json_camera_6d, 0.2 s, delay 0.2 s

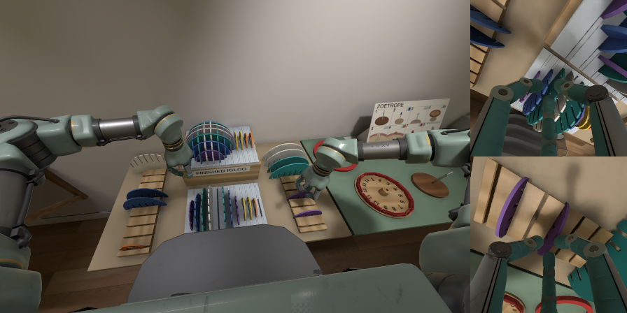R 297 145 656, 0 66 75, -11 -75 65, 19, tips 0 -17 146, 15 9 146, -15 9 146. L -193 63 614, 0 66 75, 30 -72 63, 19, tips 0 17 147, 15 -9 146, -15 -8 147. Base. Camera 681, 0 -66 -75
{"right": {"position": [0.297, 0.145, 0.656], "rotation": [-0.994, 0.082, -0.075, -0.111, -0.748, 0.654], "gripper": 0.019, "thumb": [0.000, -0.017, 0.146], "index": [0.015, 0.009, 0.146], "middle": [-0.015, 0.009, 0.146]}, "left": {"position": [-0.193, 0.063, 0.614], "rotation": [-0.953, -0.225, 0.203, 0.303, -0.716, 0.629], "gripper": 0.019, "thumb": [0.000, 0.017, 0.147], "index": [0.015, -0.009, 0.146], "middle": [-0.015, -0.008, 0.147]}, "base": [0.000, 0.000, 0.000]}

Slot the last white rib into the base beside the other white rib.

{"right": {"position": [0.297, 0.145, 0.656], "rotation": [-0.994, 0.082, -0.075, -0.111, -0.748, 0.654], "gripper": 0.019, "thumb": [0.000, -0.017, 0.146], "index": [0.015, 0.009, 0.146], "middle": [-0.015, 0.009, 0.146]}, "left": {"position": [-0.309, 0.012, 0.657], "rotation": [-0.998, -0.051, 0.045, 0.068, -0.754, 0.653], "gripper": 0.019, "thumb": [0.000, 0.017, 0.147], "index": [0.015, -0.009, 0.146], "middle": [-0.015, -0.009, 0.147]}, "base": [0.000, 0.000, 0.000]}
